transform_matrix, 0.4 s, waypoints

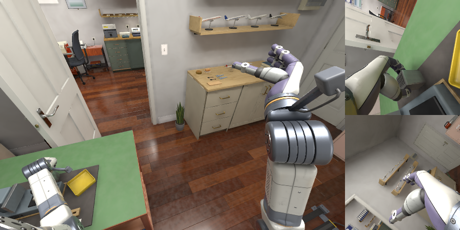R 540 -68 665, 73 66 17, 63 -75 20, 96, tips 15 -12 123, 21 106 124, 4 106 125, -13 107 122, -28 104 102. L 303 756 70, -26 40 -88, -84 -55 0, 43, tips 15 -17 125, 24 -75 126, 6 -75 126, -10 -42 56, -22 -42 51. Base. Camera 132 25 778, 74 23 -63, 30 -96 0
right matrix: -0.262 0.634 0.728 0.540 0.035 -0.747 0.664 -0.068 0.964 0.200 0.173 0.665; gripper: 0.096; thumb: 0.015 -0.012 0.123; index: 0.021 0.106 0.124; middle: 0.004 0.106 0.125; ring: -0.013 0.107 0.122; little: -0.028 0.104 0.102
left matrix: 0.479 -0.837 -0.264 0.303 -0.734 -0.547 0.402 0.756 -0.481 0.001 -0.877 0.070; gripper: 0.043; thumb: 0.015 -0.017 0.125; index: 0.024 -0.075 0.126; middle: 0.006 -0.075 0.126; ring: -0.010 -0.042 0.056; little: -0.022 -0.042 0.051
base: 0.000 0.000 0.000

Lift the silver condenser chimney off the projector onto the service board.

right matrix: -0.262 0.634 0.728 0.540 0.036 -0.747 0.664 -0.068 0.964 0.200 0.173 0.665
left matrix: 0.479 -0.837 -0.263 0.300 -0.734 -0.547 0.402 0.754 -0.481 0.000 -0.877 0.105; gripper: 0.055; thumb: 0.015 -0.012 0.125; index: 0.024 -0.081 0.126; middle: 0.006 -0.082 0.126; ring: -0.010 -0.042 0.061; little: -0.021 -0.040 0.056
